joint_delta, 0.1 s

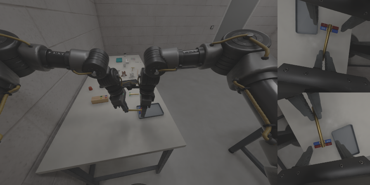R joints 113 9 -102 101 -70 20 95, 486 -24 978, 0 11 -99, 100 1 0, 72. L joints 115 21 -107 110 -58 19 94, 485 68 979, 0 -27 -96, -100 -1 0, 9. Torso joints 668. Base. Camera 136 0 1376, 78 0 -62, -1 -100 0

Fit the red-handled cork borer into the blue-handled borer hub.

R500503500502500500500500 L500501500500500500500491 B500500500
